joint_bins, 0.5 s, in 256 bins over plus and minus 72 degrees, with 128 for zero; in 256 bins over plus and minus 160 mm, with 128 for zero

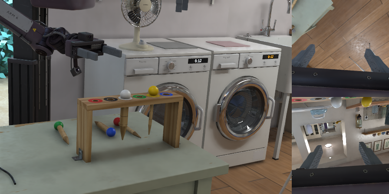R joints -58 57 -6 129 71 -16 38, 379 -451 1047, 88 -48 -5, 48 88 1, 80. L joints 120 -1 -108 70 -84 34 159, 511 -37 1170, 0 0 -100, 0 100 0, 110. Torso joints 813. Camera 793 -1623 1267, -23 94 -26, 96 26 6

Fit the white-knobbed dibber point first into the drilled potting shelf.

done
